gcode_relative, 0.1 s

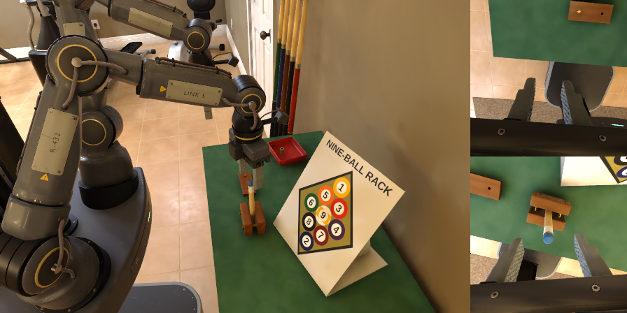R 459 66 182, 0 0 -100, 47 -88 0, 60. L 347 305 234, 0 0 -100, 12 -99 0, 30. Base. Camera 453 -548 732, -3 78 -62, 100 -1 -7

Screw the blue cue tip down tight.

T1 G91 G1 X-3.1 Y-3.4 Z18.9 A0.0 B0.0 C2.8 S59.8
